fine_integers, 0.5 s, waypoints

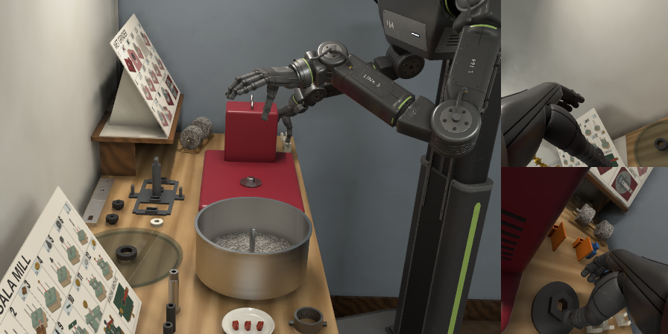R 271 -391 80, 0 0 -100, 67 -74 0, 54, tips 13 6 105, 18 73 106, 3 73 105, -10 73 102, -23 75 92. L 562 128 374, 57 0 -82, -82 0 -57, 81, tips 13 10 103, 18 -89 104, 3 -90 105, -11 -90 102, -24 -88 86. Base. Camera 989 1334 795, -31 -86 -40, -95 32 5
27083,-39079,7974,29323,11244,-8,5380,1269,639,10469,1767,7290,10559,337,7269,10535,-1047,7307,10223,-2303,7456,9155,56224,12833,37389,-18747,18755,-5881,8060,1265,1036,10330,1773,-8909,10424,336,-8959,10523,-1053,-9006,10212,-2366,-8791,8572,0,0,0

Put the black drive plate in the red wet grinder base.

26530,-38928,6223,29534,10702,3,5373,1258,614,10493,1764,7288,10561,335,7264,10531,-1049,7294,10222,-2270,7453,9151,56225,12819,37398,-18737,18752,-5877,8060,1263,1035,10330,1774,-8909,10424,336,-8959,10523,-1055,-9008,10211,-2368,-8791,8572,0,0,0
